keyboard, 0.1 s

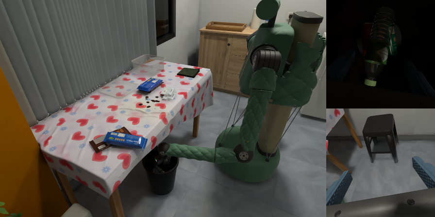R 884 636 2055, -84 51 16, 19 0 98, 110. L -40 1179 1035, -10 98 17, 87 0 49, 89. Base. Camera 1430, -1 54 84, 100 3 0

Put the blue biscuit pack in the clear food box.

R> a23 r3 q1 L> r18 s1 i3 j2
